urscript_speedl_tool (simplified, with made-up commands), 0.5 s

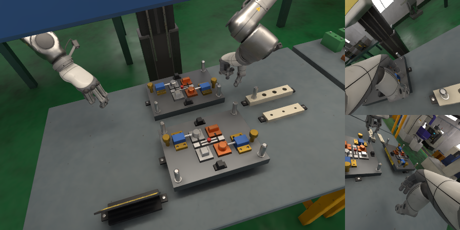R -326 488 538, 0 100 0, 81 0 -58, 40, tips 14 23 134, 26 79 135, 7 79 135, -11 43 71. L 170 527 636, 0 100 0, 46 0 -89, 21, tips 14 -25 134, 16 -76 135, 7 -47 75, -11 -44 68. Base. Camera 643, -8 74 67, 99 11 0

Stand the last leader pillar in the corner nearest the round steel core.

right: speedl(in_tool([0.000, 0.000, 0.000, 0.00, 0.00, 0.00]), a=5)
right: rq_move(157)
right: set_thumb([0.000, 0.000, 0.000])
right: set_index([0.000, 0.000, 0.000])
right: set_middle([0.000, 0.000, 0.000])
right: set_ring([0.000, 0.000, 0.000])
left: speedl(in_tool([0.137, 0.103, 0.019, 0.01, -0.01, 0.00]), a=5)
left: rq_move(205)
left: set_thumb([0.000, 0.000, 0.000])
left: set_index([0.000, 0.000, 0.000])
left: set_middle([0.001, 0.002, 0.005])
left: set_ring([0.000, 0.000, 0.000])
set_base([0.000, 0.000, 0.000])
